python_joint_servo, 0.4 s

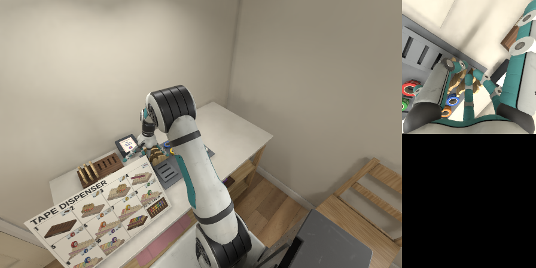R joints 11 37 94 21 49 -7, 649 -44 897, 9 26 -96, 95 -31 1, 17, tips 0 -17 147, 113 -37 129, 10 14 147, -10 13 146, -110 -36 132. Torso joints 647. Base. Camera 4 130 1599, 54 -50 -68, -67 -74 0
arm.servo_j([0.190, 0.640, 1.641, 0.367, 0.848, -0.118])
arm.gripper.move(0.017)
arm.move_thumb(0.000, -0.017, 0.147)
arm.move_index(0.113, -0.037, 0.129)
arm.move_middle(0.010, 0.014, 0.147)
arm.move_ring(-0.010, 0.013, 0.146)
arm.move_little(-0.110, -0.036, 0.132)
torso.move(0.647)
base.move(0.000, 0.000, 0.000)

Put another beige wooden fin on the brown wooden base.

arm.servo_j([0.293, 0.693, 1.592, 0.313, 0.956, -0.474])
arm.gripper.move(0.018)
arm.move_middle(0.009, 0.013, 0.147)
arm.move_little(-0.114, -0.037, 0.128)
